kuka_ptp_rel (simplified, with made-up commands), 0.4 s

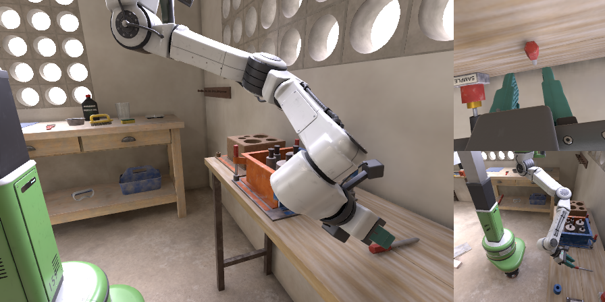R joints 29 71 107 72 -24 -87 66, 705 -486 54, 80 -6 -60, 7 100 0, 31. Torso joints 496. Base. Camera 304 -742 335, 34 90 -27, 93 -36 -3

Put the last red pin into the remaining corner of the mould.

PTP_REL {A1 0.39, A2 -2.97, A3 0.74, A4 -4.68, A5 2.55, A6 4.21, A7 0.12}
SET_torso({t1 0.8})
